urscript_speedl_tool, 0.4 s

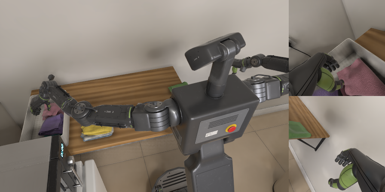R 494 862 1054, -15 97 17, -64 -23 73, 53, tips 15 13 125, 21 81 125, 4 80 125, -12 81 122, -28 83 110. L -610 887 802, -2 99 10, 100 1 9, 38, tips 15 -20 125, 21 -73 125, 4 -73 125, -12 -73 122, -27 -76 109. Base. Camera 1863, -2 71 71, 100 3 0

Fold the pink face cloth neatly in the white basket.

speedl(in_tool([0.000, 0.000, 0.000, 0.00, 0.00, 0.00]), a=5) # right
rq_move(115) # right
set_thumb([0.000, 0.000, 0.000]) # right
set_index([0.000, 0.000, 0.000]) # right
set_middle([0.000, 0.000, 0.000]) # right
set_ring([0.000, 0.000, 0.000]) # right
set_little([0.000, 0.000, 0.000]) # right
speedl(in_tool([0.012, 0.042, -0.031, -0.09, -0.04, 0.28]), a=5) # left
rq_move(156) # left
set_thumb([0.000, 0.000, 0.000]) # left
set_index([0.000, 0.000, 0.000]) # left
set_middle([0.000, 0.000, 0.000]) # left
set_ring([0.000, 0.000, 0.000]) # left
set_little([0.000, 0.000, 0.000]) # left
set_base([0.000, 0.000, 0.000])
